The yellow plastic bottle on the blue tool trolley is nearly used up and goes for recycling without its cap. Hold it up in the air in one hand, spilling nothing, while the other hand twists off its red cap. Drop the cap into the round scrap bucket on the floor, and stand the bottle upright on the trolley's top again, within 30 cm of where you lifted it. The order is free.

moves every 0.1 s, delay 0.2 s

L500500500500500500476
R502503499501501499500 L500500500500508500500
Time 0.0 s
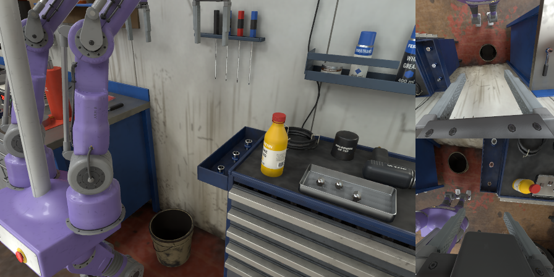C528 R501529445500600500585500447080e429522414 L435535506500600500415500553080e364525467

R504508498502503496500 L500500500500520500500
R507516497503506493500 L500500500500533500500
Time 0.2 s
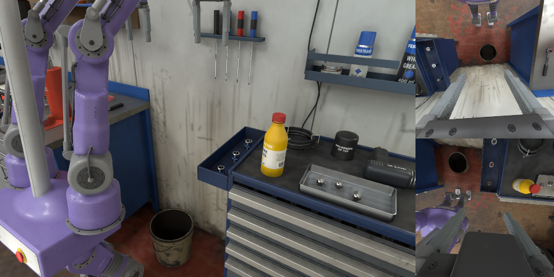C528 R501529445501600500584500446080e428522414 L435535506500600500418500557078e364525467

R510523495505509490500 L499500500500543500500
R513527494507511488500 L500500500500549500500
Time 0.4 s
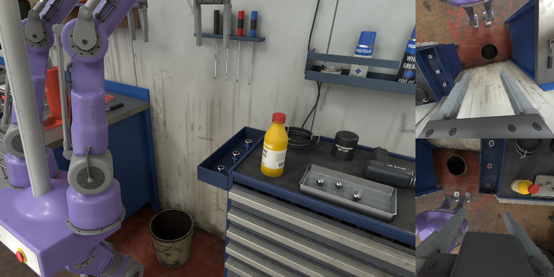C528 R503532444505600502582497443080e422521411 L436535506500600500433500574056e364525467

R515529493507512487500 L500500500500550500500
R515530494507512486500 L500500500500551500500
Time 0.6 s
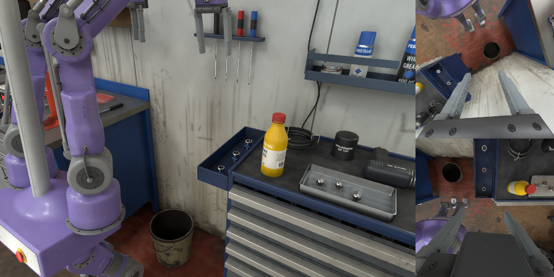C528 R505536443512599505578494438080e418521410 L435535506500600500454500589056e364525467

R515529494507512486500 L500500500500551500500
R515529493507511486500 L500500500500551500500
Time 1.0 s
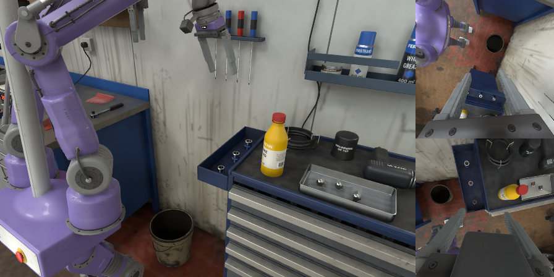C528 R512551440535593513563487423080e397523404 L435535506500600500535500594056e365526467

R514528493507512487500 L500500500500551500500
R514528493506512486500 L500500500500551500500
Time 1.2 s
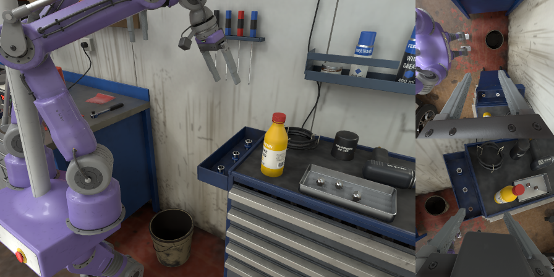C528 R515557438545588514554485417080e391525403 L435535506500600500567500574056e365526467

R514528492506512486500 L500500500500551500500
R514528492507512487500 L500500500500551500500
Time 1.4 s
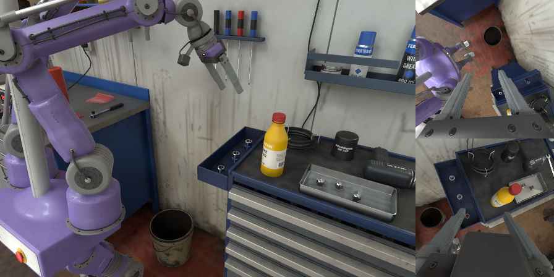C528 R518563437555583514545485412080e385527401 L435535506500600500589500545056e365526467

R514528491507512487500 L500500500500550500500
R515528491507512487500 L500500500500550500500
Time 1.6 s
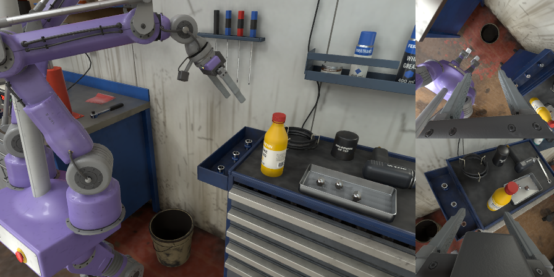C528 R521569435564576512536485408080e382528400 L435535506500600500600500509056e365526467

R514528491507512487500 L500500500500551499500
R514528491507512487500 L501500500500546499500
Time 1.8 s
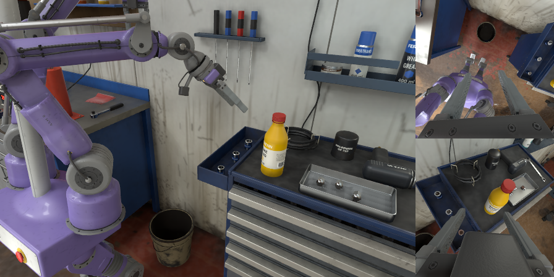C528 R524575433572569510526487404080e379529398 L435535506499600500596501473056e365526467

R513528491507512486500 L500500500500538500500
R513527491506511487500 L500500500500525500500
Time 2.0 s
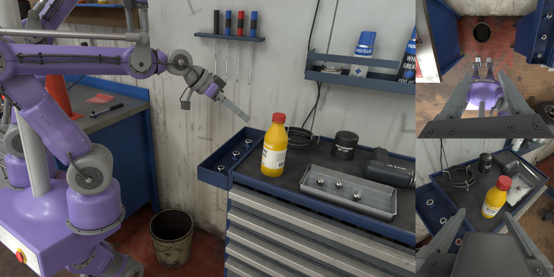C528 R527580432577563508519489402080e379529398 L435535506500600500585500448056e364525467

R512526492506511488500
R510521493506509490500 L500500500500502500500
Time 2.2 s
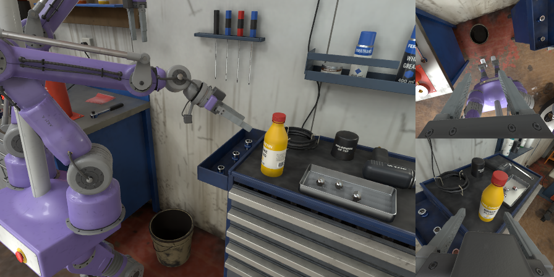C528 R530587429585552503507494400080e381528397 L435535506500600500568500426056e364525467

R507515495504507493500
R504508497502504496500 L500500500
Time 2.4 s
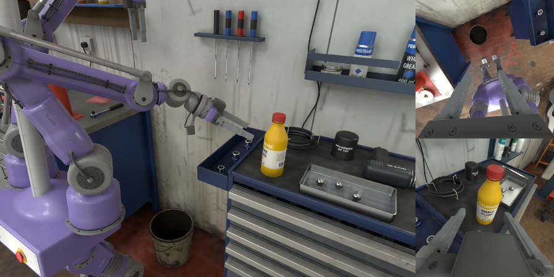C528 R532592428589545499500498400080e386527397 L435535506500600500566500425056e364525467

hold
hold
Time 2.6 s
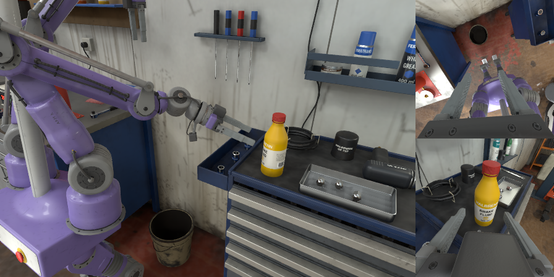C528 R533594427591542497497500400080e389525398 L435535506500600500566500425056e364525467

R501500499
R506503499
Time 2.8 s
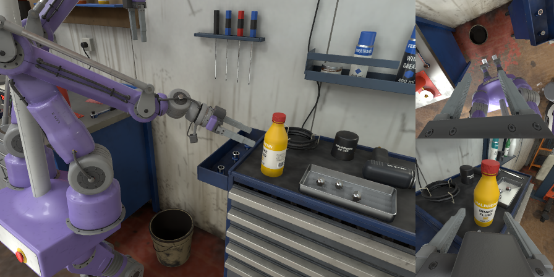C528 R533594427591542497497500400080e389525398 L435535506500600500566500425056e364525467

R514506499
R523510499
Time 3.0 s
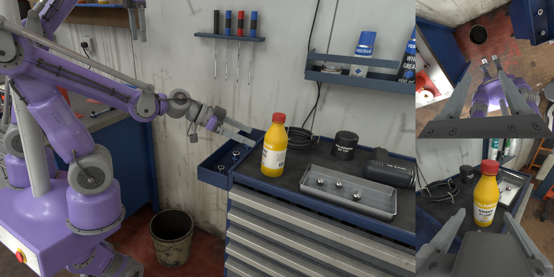C528 R534594427591542497497500400080e390525399 L435535506500600500566500425056e364525467

R528513499
R529514499
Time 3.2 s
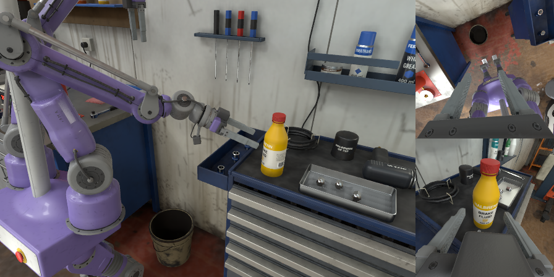C528 R539596427591542497497500400080e396523402 L435535506500600500566500425056e364525467

R528513499
R527512499
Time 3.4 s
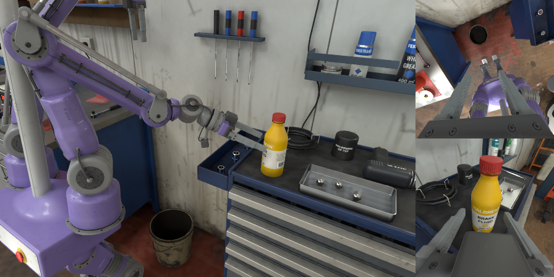C528 R545599427591542497497500400080e405522406 L435535506500600500566500425056e364525467

R526512499
R521510499
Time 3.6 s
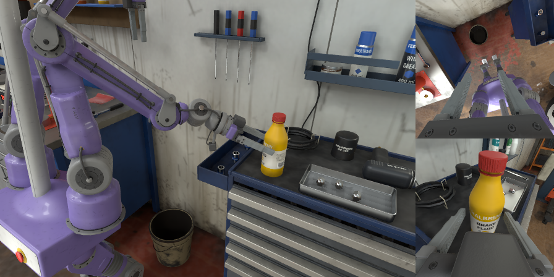C528 R551602426591542497497500400080e413521409 L435535506500600500566500425056e364525467

R516507499
R508504499
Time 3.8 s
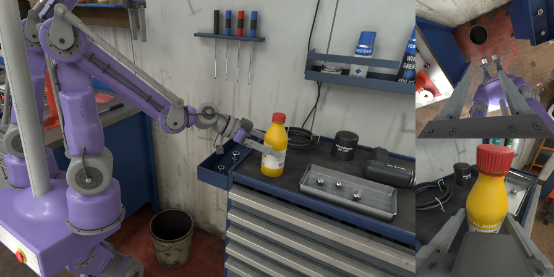C528 R556604426591542497497500400080e419521410 L435535506500600500566500425056e364525467

hold
hold
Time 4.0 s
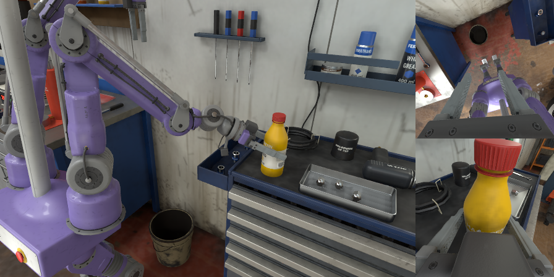C528 R558605426591542497497500400080e422521411 L435535506500600500566500425056e364525467

R500499500500500500493
hold
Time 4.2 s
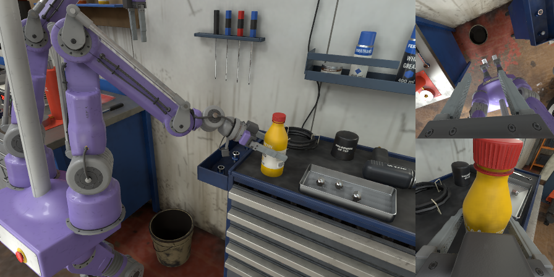C528 R558605426591542497497500400080e422521411 L435535506500600500566500425056e364525467

hold
R500500500500500500493
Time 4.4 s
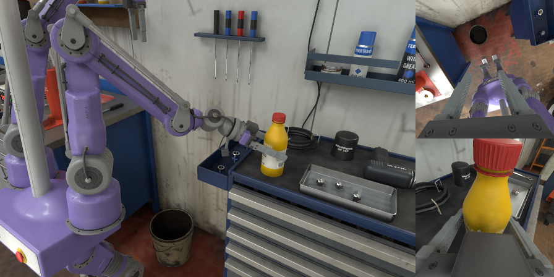C528 R558605426591542497497500400073e422521411 L435535506500600500566500425056e364525467

hold
R500500501500500500493
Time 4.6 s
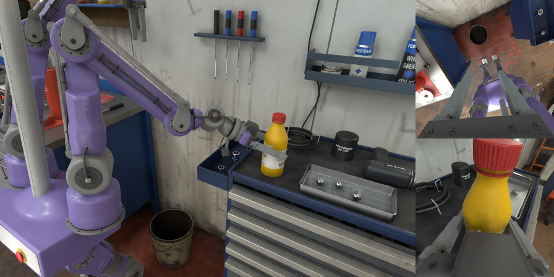C528 R558605426591542497497500400069e422521411 L435535506500600500566500425056e364525467

hold
R500500500500500500493
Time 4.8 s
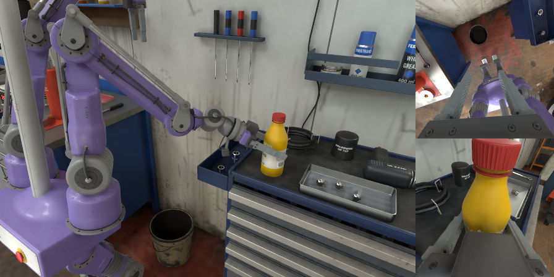C528 R558605426591542497497500400069e422521411 L435535506500600500566500425056e364525467

R500499500
R500493500
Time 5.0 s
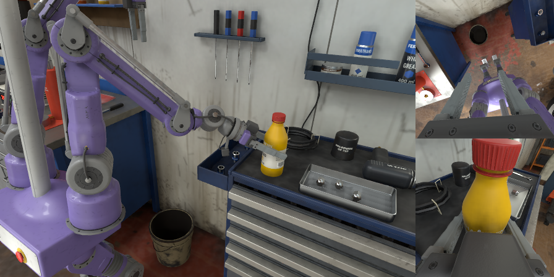C528 R558605426591542497497500400069e422521411 L435535506500600500566500425056e364525467

R500485500
R499477500
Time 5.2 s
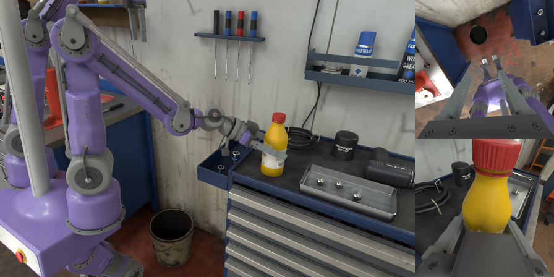C528 R558604426591542497497500400069e421521411 L435535506500600500566500425056e364525467

R499472500
R500474500
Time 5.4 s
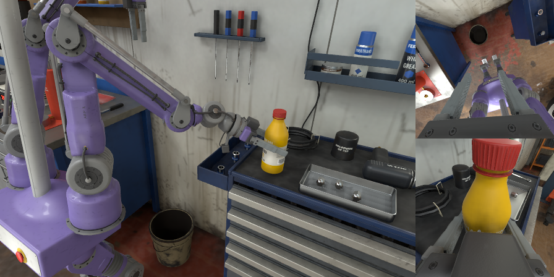C528 R558600426590543497496500400069e417521410 L435535506500600500566500425056e364525467

R501481500
R501491500
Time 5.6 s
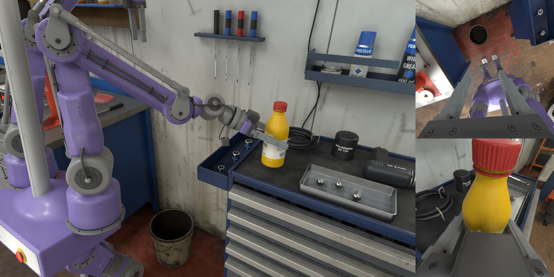C528 R558594426590543497496500400069e413521409 L435535506500600500566500425056e364525467

R500497500
hold
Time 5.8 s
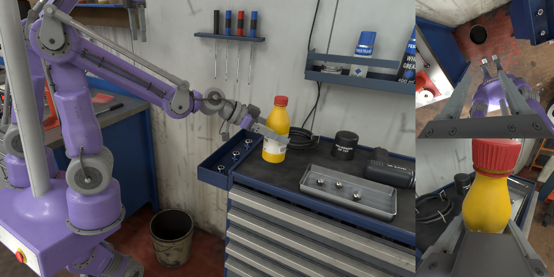C528 R558592426590543497497500400069e412521409 L435535506500600500566500425056e364525467

hold
R493500507500498500500 L503503502
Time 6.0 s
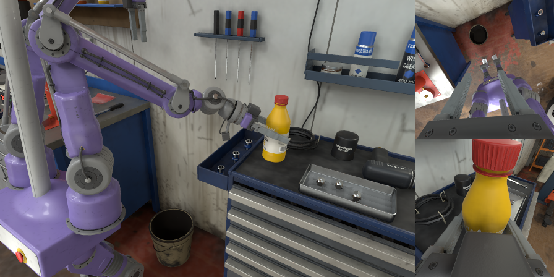C528 R558591426591542497496500400069e412521409 L435535506500600500566500425056e364525467

R486500515500495500500 L506506504
R476500525500491500500 L510510507
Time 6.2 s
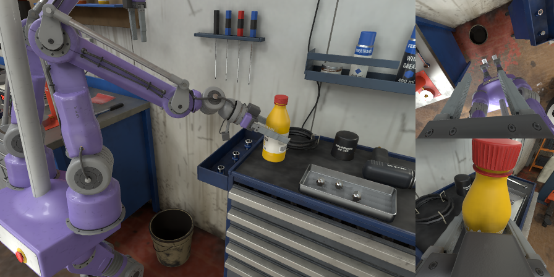C528 R557591427591542498498500400069e411521408 L436535506500600500566500425056e365526467

R468500533501487500500 L514514509500499500500
R462500539500485500500 L518518512
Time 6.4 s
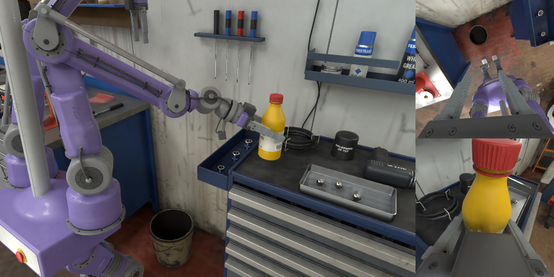C528 R553591432591542503503500400069e407521407 L438537508500600500566500425056e365526467

R461500541500485500500 L521520514500499500500
R460501541500485500500 L523521514500499500500
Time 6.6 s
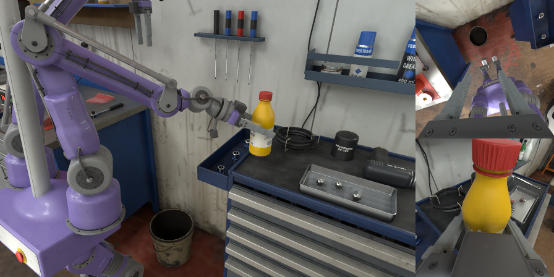C528 R545591440590542513514500401069e400522403 L442541510500600500567500426056e367527468

R460500541500484500500 L522521514
R459500542500484500500 L519518512
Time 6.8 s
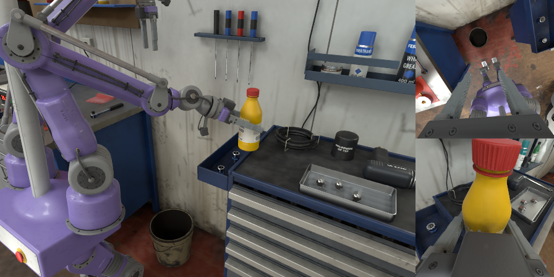C528 R538592446588542520522500402069e397523401 L445544512500600500567500426056e368527469

R459500542501484500500 L515514510500499500500
R459500542501484500500 L511510507
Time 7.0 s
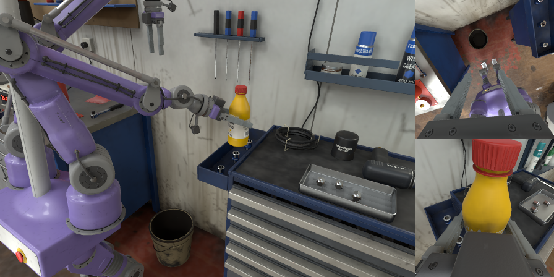C528 R528592457585542532535499406069e390525394 L451549516500600500568500426056e373529471

R458500542500484500500 L508507505
R458500542500484500500 L504504502
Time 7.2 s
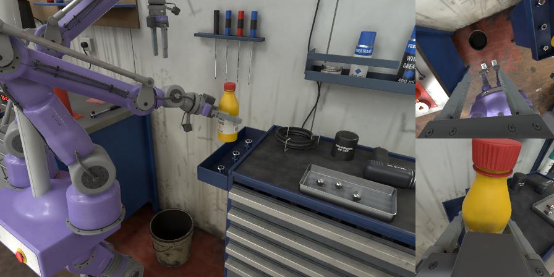C528 R519592466581542541546500411069e388527388 L453552517499600500568500427056e375531472

R458500541500484500500
R457500541500484500500
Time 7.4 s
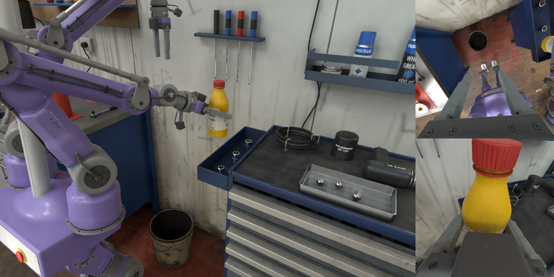C528 R510592474576542550555499417069e388528383 L454553518500600500568500427056e375531473

R457500542500484500500
R457500542500485501500
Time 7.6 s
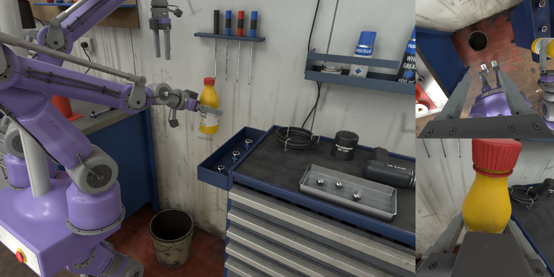C528 R501592483570542558564499423069e389529378 L454553518500600500568500427056e375531473

R457500542500485501500
R457500541500484500500
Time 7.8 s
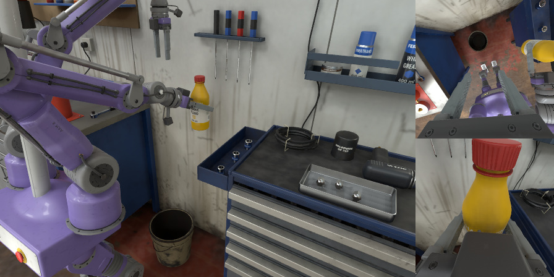C528 R492592491563542565572499431069e393529375 L454553518500600500568500427056e375531473

R457500541500484500500
R456500541500484501500
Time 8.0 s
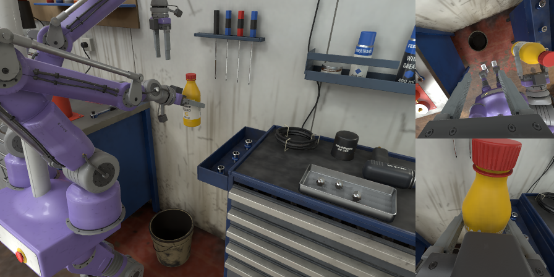C528 R483592500555542572579499439069e398528373 L454553518500600500568500427056e375531473

R457500541500484501500
R458500539500485500500
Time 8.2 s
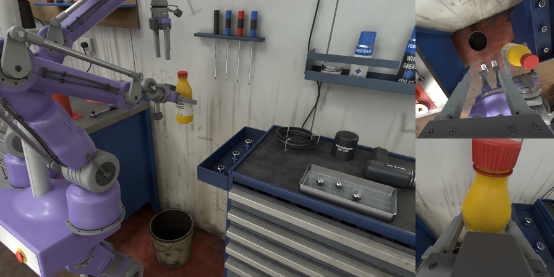C528 R474592508547542577586500448069e403527374 L454553518500600500568500427056e375531473

R461500535500486500500
R470500527500489500500
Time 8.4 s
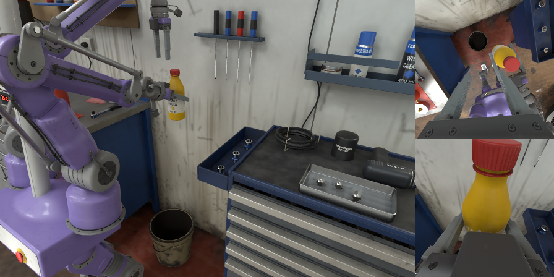C528 R466592516538542582591500458069e408525376 L454553518500600500568500427056e375531473

R480500519501492500500
R490499510
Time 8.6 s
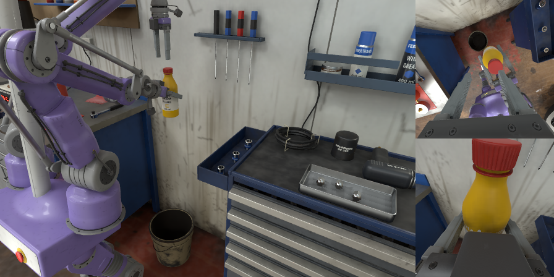C528 R459592522531542585594499466069e411524379 L454553518500600500568500427056e375531473

R496499503
hold
